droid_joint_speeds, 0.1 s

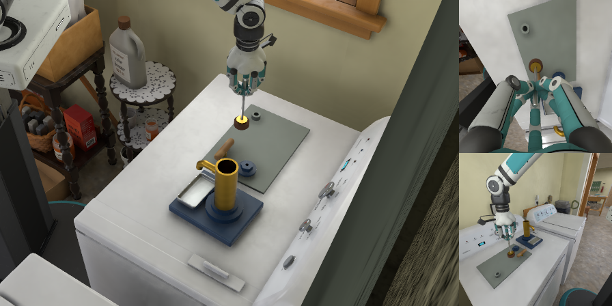R joints -10 47 81 0 51 100, 681 111 202, 0 0 -100, 1 -100 0, 1, tips 0 -9 143, 9 -3 143, 5 7 143, -5 6 143, -8 -3 143. Torso joints 918. Base. Camera 791 -1041 1190, -8 68 -73, 98 17 5

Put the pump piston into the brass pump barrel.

[0.28, -0.24, 0.04, 0.02, 0.23, -1.02, 0.87, 0.000, 0.000, 0.000, 0.000, 0.000, 0.000, 0.000, 0.000, 0.000, 0.000, 0.000, 0.000, 0.000, 0.000, 0.000, 0.000, 0.000, 0.000, 0.00]
